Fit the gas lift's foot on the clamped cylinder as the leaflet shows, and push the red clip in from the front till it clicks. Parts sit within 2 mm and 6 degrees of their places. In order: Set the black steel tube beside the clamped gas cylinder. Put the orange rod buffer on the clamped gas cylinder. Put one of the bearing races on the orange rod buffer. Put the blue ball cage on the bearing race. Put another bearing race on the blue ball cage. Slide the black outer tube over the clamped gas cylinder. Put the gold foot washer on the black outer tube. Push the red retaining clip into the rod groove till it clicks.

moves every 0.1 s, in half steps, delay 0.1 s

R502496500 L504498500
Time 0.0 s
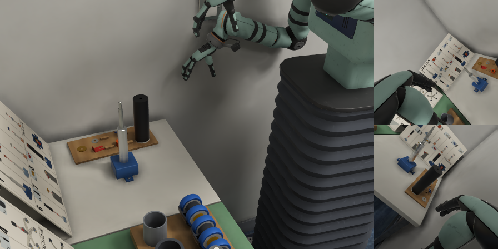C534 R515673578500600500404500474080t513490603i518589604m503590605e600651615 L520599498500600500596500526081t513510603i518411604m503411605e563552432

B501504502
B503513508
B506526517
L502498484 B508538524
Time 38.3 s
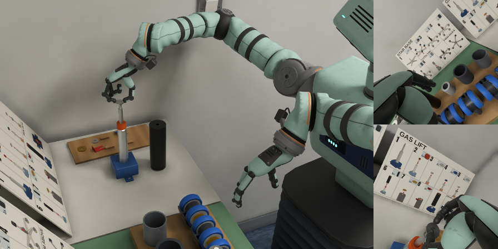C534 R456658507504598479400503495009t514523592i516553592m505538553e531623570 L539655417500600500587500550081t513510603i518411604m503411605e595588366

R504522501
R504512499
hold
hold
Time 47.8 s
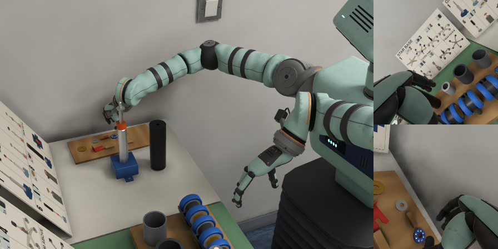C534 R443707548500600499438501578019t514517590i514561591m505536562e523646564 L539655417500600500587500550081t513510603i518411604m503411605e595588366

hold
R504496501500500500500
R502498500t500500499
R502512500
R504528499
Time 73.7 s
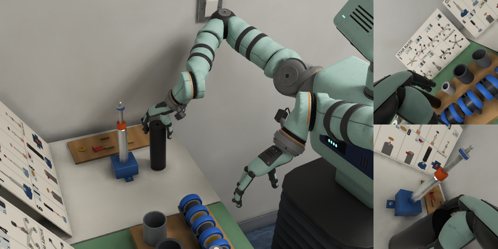C534 R483686512500600500407500537059t513503605i518575606m503574605e532622571 L539655417500600500587500550081t513510603i518411604m503411605e595588366

Rt500503500m500495500
Rt500503500i500497500m500495500
Rt500503500i500497500m500495500
Rt500503500i500497500m500500499
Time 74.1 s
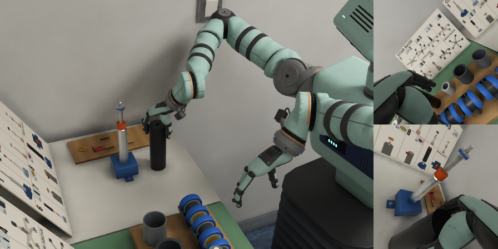C534 R482686512500600500407500537052t513506605i518572606m503569605e532622571 L539655417500600500587500550081t513510603i518411604m503411605e595588366

Rt500503500i500497500m500501500
R504496499t500503500i500497500
Rt500503499i500496499
Rt500504500i500501500
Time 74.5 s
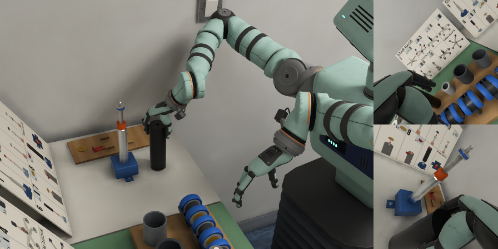C534 R483686512500600500407500537047t513509605i518569606m503570605e532622571 L539655417500600500587500550081t513510603i518411604m503411605e595588366

Rt500499500i500500499
Rt500509499i500493499m500496499
Rt501519497i500485498m500492498
Rt502528494i499482497m500490498
Rt502526494
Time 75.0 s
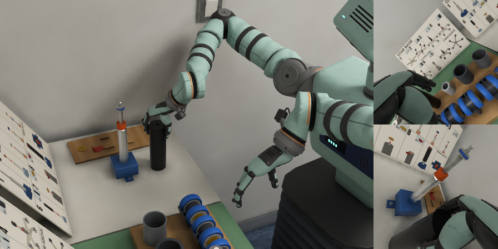C534 R483686512500600500407500537043t513512604i518567605m503568605e532623571 L539655417500600500587500550081t513510603i518411604m503411605e595588366

Rt502528493i499481497m501489498
Rt502527493
hold
Ri499481496
R504486499
R504464499t501520496i499486498m501492499
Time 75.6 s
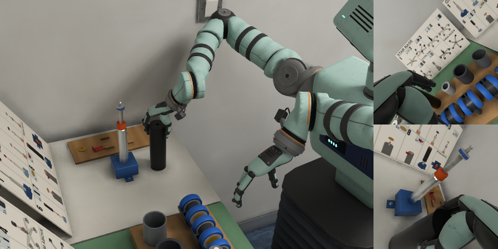C534 R483685512500600500407500537042t513512605i518567605m503568605e532622571 L539655417500600500587500550081t513510603i518411604m503411605e595588366

R502442500
R504424501500498500500t501523495i499484497m501491498
R504416499t502526493i499482496m500489497
R502416498500496500500t502527493i499481496
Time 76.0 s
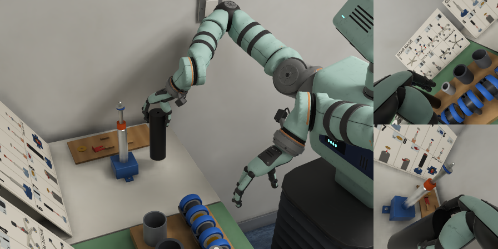C534 R483673512500600500407500537042t513512605i518567605m503568606e535616571 L539655417500600500587500550081t513510603i518411604m503411605e595588366

R502418500
R502420500500496500500
R502420500500496500500
R504418501500496500500
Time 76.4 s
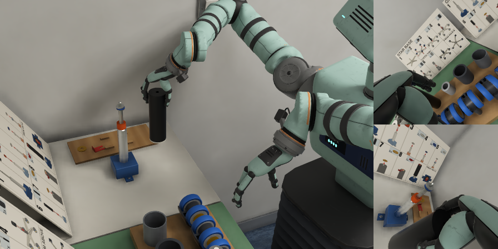C534 R483656512500600500406501534042t513512605i518567605m503567605e539610571 L539655417500600500587500550081t513510603i518411604m503411605e595588366

R504418501
R502420500502496500500
R496420499502496500500
R492420497500496500500
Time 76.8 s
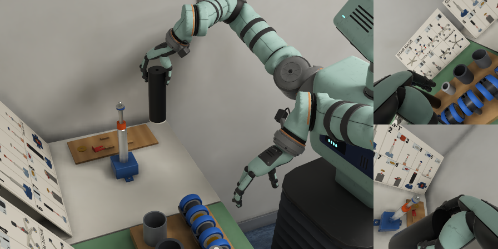C534 R482639512501600500405501531042t513512605i518567605m503567605e538610571 L540655417500600500587500550081t513510603i518411604m503411605e595588366

R486424496500494502500
R477428495502494502500
R465438491502494500500e451508459
R451452487500494500500e457500458
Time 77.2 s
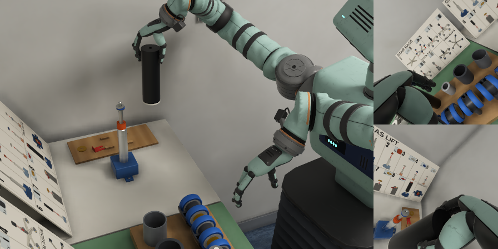C534 R477623511500600500404501527042t513512605i518567605m503567605e528615565 L539655417500600500587500550081t513510603i518411604m503411605e595588366

R439470486500494502500e461502458
R431484484502494502500e461512458
R437496485502496502500e465516461
R451504489500496502500e472522470
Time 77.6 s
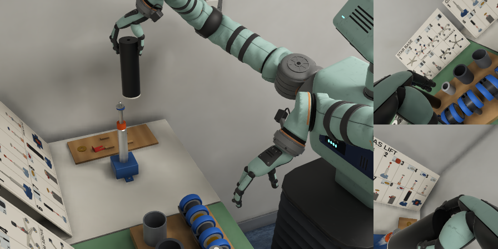C534 R463618508501600500402501522042t513512605i518567605m503567605e519616556 L539655417500600500587500550081t513510603i518411604m503411605e595588366

R471506494e480524481
R492502497
hold
hold
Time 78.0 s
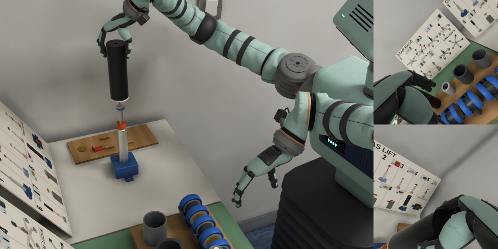C534 R457620507501600500402501521042t513512605i518567605m503567605e516619552 L539655417500600500587500550081t513510603i518411604m503411605e595588366

hold
hold
R502514498
R502534498
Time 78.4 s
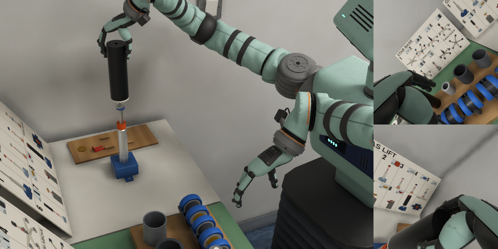C534 R457621507501600500402501521042t513512605i518567605m503567605e516619552 L539655417500600500587500550081t513510603i518411604m503411605e595588366

R502548498
R502558500
R504562501
R504562499
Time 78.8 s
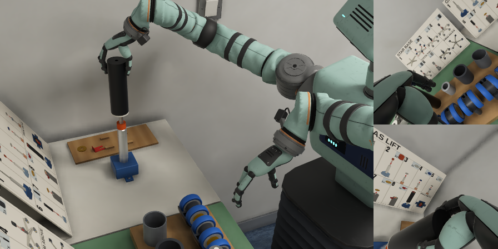C534 R457634507500600500402500521042t513512605i518567605m503567605e517624556 L539655417500600500587500550081t513510603i518411604m503411605e595588366

R504562499
R504560501
R504560501
R504560499e503532508
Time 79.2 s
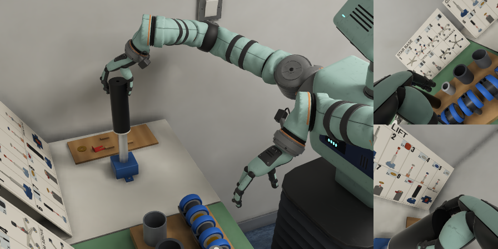C534 R457649507500600500402500521042t513512605i518567605m503567605e520628560 L539655417500600500587500550081t513510603i518411604m503411605e595588366

R504550499
R502540500
R504526501
R506520499
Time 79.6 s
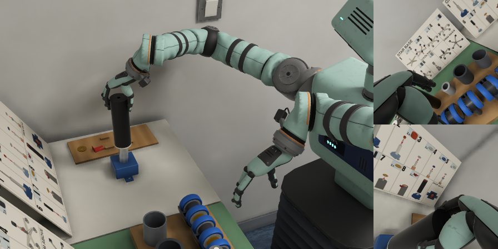C534 R456661507501600500402501521042t513512605i518567605m503567605e521633562 L539655417500600500587500550081t513510603i518411604m503411605e595588366

R504516499
R502514500
R502506500
Rt501528493m502490498
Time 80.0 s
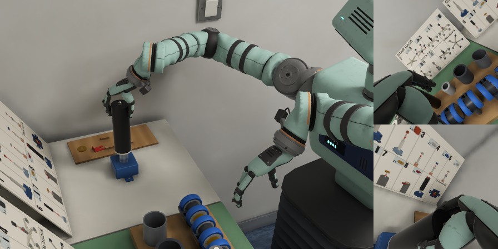C534 R457666507501600500402501521042t513512605i518566605m503567605e521635563 L539655417500600500587500550081t513510603i518411604m503411605e595588366

hold
hold
R504496499t501515498i499491499m500495499
Rt501500500i499500500m499500500
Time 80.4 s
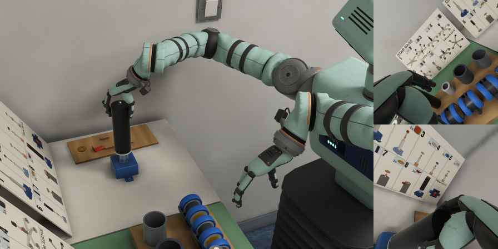C534 R457666507500600500402500521042t513512605i518566605m504568605e521635563 L539655417500600500587500550081t513510603i518411604m503411605e595588366

Rt501499500i500501500m499501500
Rt500499500i500501500m500501500
Rt500499500i500502500m500502500
Rt500498500i500502500m500503500
R502496500t500491500i500509500m500509500
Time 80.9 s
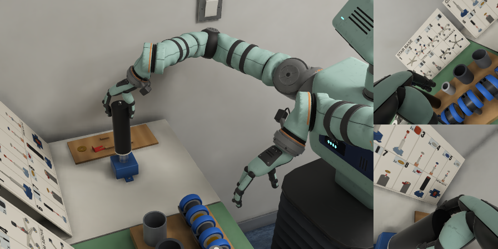C534 R457666506500600500402500521048t513509605i518569605m503570605e521635563 L539655417500600500587500550081t513510603i518411604m503411605e595588366

Rt500490500i500509500m500509500
Rt500493500i500506500m501505500
hold
Ri499500500
Rt500501500
R504486499
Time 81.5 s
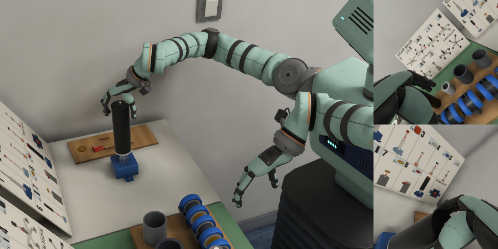C534 R457666507501600500402501521065t513500605i518578605m504578606e521635563 L539655417500600500587500550081t513510603i518411604m503411605e595588366

R504468499
R502452500
R502442500
R504444501
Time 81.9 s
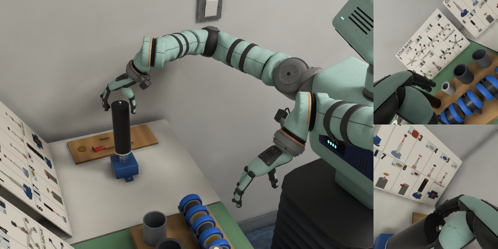C534 R457660507501600500402501521064t513501605i517578605m504578606e521633562 L539655417500600500587500550081t513510603i518411604m503411605e595588366

R504454501
R504470499
R502486498
hold
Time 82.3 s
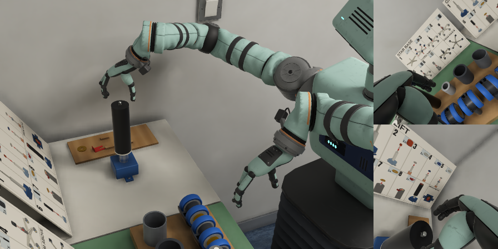C534 R457651507501600500402500521064t513501605i517578605m504578606e520630561 L539655417500600500587500550081t513510603i518411604m503411605e595588366

hold
hold
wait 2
R506496499
hold
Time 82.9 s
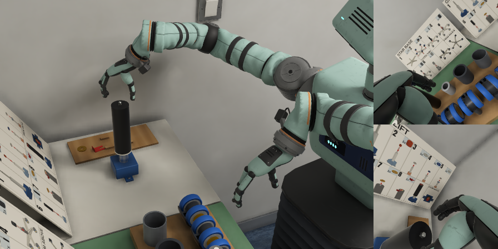C534 R457651507501600500402500521064t513501605i517578605m504578606e520630561 L539655417500600500587500550081t513510603i518411604m503411605e595588366

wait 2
Rm500499500
Rt500497500i499503500m500489498
Rt500493500i497508500m500470485
Rt500490499i496510499m501464469
Rt500492498i496507498m501472461
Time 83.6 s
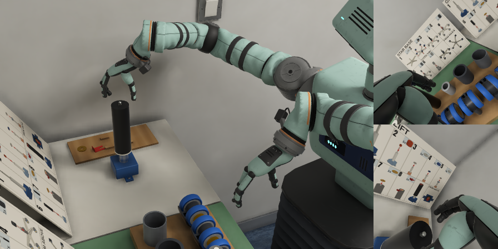C534 R457651506501600500402501521062t513498605i516582606m504565602e520630561 L539655417500600500587500550081t513510603i518411604m503411605e595588366

Ri498503499
Rt500497499
Ri500501500m500499496
Rt500499500
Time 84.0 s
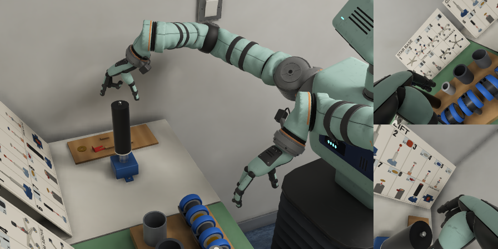C534 R457651506501600500402500521060t513490603i513589604m505537564e520630561 L539655417500600500587500550081t513510603i518411604m503411605e595588366

R491496507500496500500t500509500i500495501
R471496520500490500500t500514496i500490499
R451496534500484500500t500516490i500488494
R431498545500478502500t500513487i500489489
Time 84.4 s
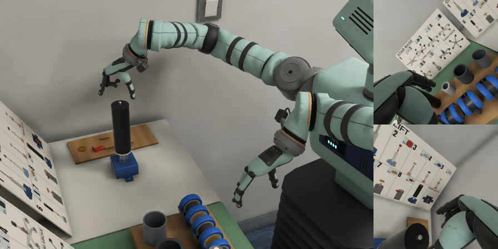C534 R454651508501600500402501517050t513497603i513583606m505537563e520631561 L540655417500600500587500550081t513510603i518411604m503411605e595588366

R420502550500474502500t500511490i500490487
R418506551500472502500t500504495i500491492
R422520550502472502500t500503498i500497496
R427536546501470504500t500502499i500497499
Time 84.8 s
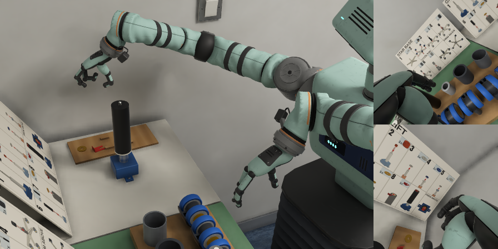C534 R436652519502600499400502498028t513512591i513568592m505537563e517637557 L539655417500600500587500550081t513510603i518411604m503411605e595588366

R438556540501470504500t500503500m500500499
R453574530501474504500t501507499i501493498m501500498
R471588520502476502500t500501500i500498500m500500499
R486594512502480502500t501505499i501494499m500500498
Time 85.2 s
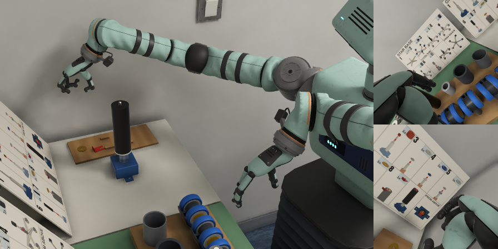C534 R422665528501600499403501476023t513515590i513564591m505537562e512643549 L539655417500600500587500550081t513510603i518411604m503411605e595588366

R495596505499482504500t500497501i500502501m500500501
R500596500500484502500
R502596498502484500500
R504592499502486502500
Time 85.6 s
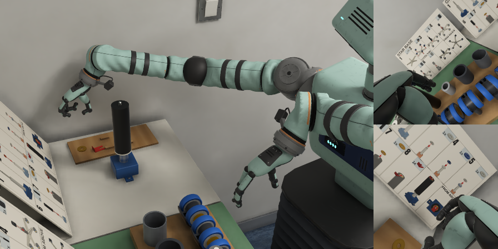C534 R419687529500600499407500462021t513516590i514563591m505537562e512653547 L539655417500600500587500550081t513510603i518411604m503411605e595588366

R504578499500488502500
R504556499500490500500
R504530499
R504510499
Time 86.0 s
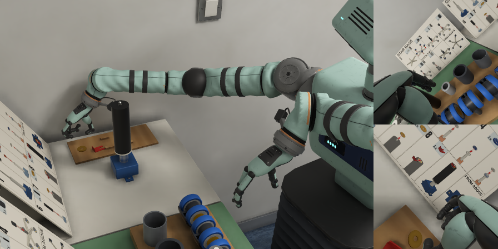C534 R419705529500600500412500453023t513514591i514564591m505537562e512660543 L539655417500600500587500550081t513510603i518411604m503411605e595588366

hold
hold
hold
hold
R506512501
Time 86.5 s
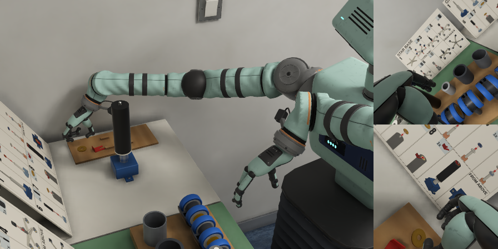C534 R419707529500600500412500453023t513514591i514564591m505537562e512660542 L539655417500600500587500550081t513510603i518411604m503411605e595588366

R508530501
R508534501500498502500
R506532501
R506526501500500500500
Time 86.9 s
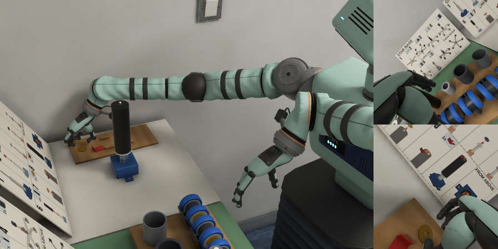C534 R420713530500600500412500453024t513514591i514564591m505537562e512663541 L539655417500600500587500550081t513510603i518411604m503411605e595588366

R504514499e493496479
Re494494483
R506498499
hold
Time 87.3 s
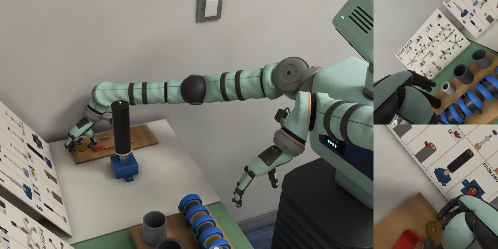C534 R420717530500600500412500452024t513514591i514564591m505537562e511663538 L539655417500600500587500550081t513510603i518411604m503411605e595588366

Ri499501500
Rt500503500i500498501
Rt500505500i500495501
R504496501
Rt501503500i501495500
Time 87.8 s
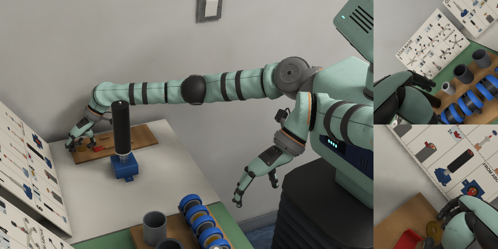C534 R420717530500600500412500453019t513517591i514562592m505537562e511663538 L540655417500600500587500550081t513510603i518411604m503411605e595588366

R506496499i501495500
Ri501495500
Rt500502500i500495500
Rt500503500i500495500
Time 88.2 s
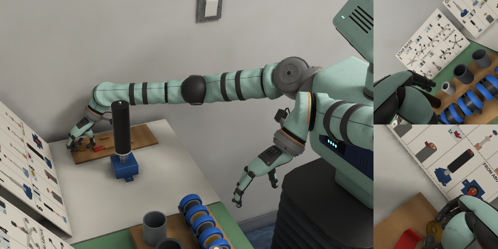C534 R420717530500600500412500452014t514519591i515556591m505537562e512663538 L539655417500600500587500550081t513510603i518411604m503411605e595588366

R504494501t500501500i500499500
Rt500504498i501496498m500500499
R504496499t500508497i501492496m500500497
Rt501511496i502489495
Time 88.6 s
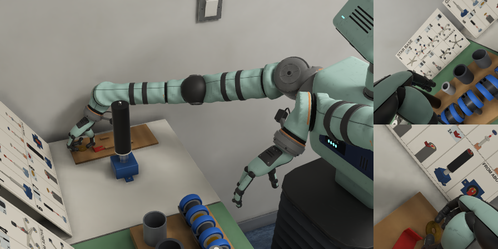C534 R420717530500600500412500453013t514520591i515556592m505537562e511663538 L539655417500600500587500550081t513510603i518411604m503411605e595588366

R506496499m500500497
Rt501512495i503487494m500500497
R504498499i502487494
Rm500500497
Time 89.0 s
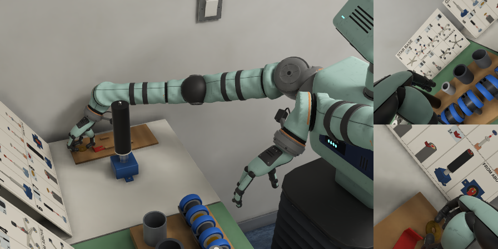C534 R420717530500600500412500453013t515520591i515556592m505537558e512663538 L540655417500600500587500550081t513510603i518411604m503411605e595588366

hold
hold
R504476499t500511496i502488495m500500498
R504454499t500510496i502489495m500500498
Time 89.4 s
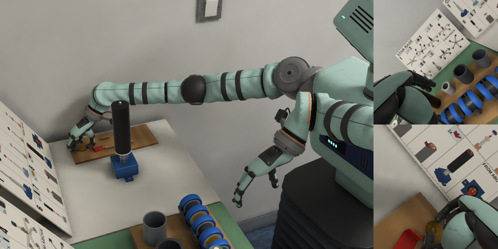C534 R420717530500600500412500453013t515520591i514556592m505537556e511663538 L539655417500600500587500550081t513510603i518411604m503411605e595588366

R506434499
R506418501498500500500t500509496m500501498
R506414501
R504414499496500499500i502490495
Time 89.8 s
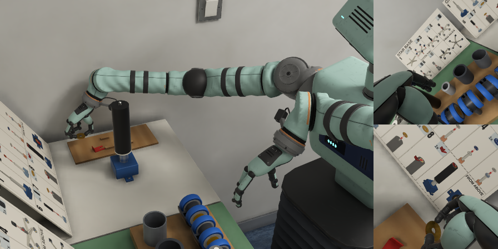C534 R420702530500600499412500453013t515520591i514556592m505537553e512660544 L539655417500600500587500550081t513510603i518411604m503411605e595588366

R504414499
R506414497498500498500
R513416494498500498500
R522418489496500499500
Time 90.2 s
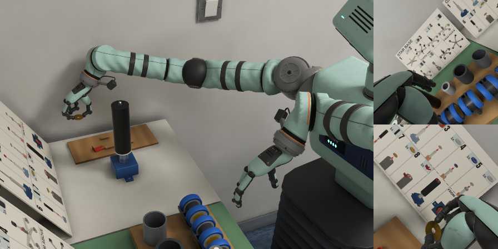C534 R420684529501600498412500453013t515520591i515556592m505538553e512653546 L539655417500600500587500550081t513510603i518411604m503411605e595588366

R531422482496500499500
R540426477496500497500
R546434472496500497500
R553442467496498497500
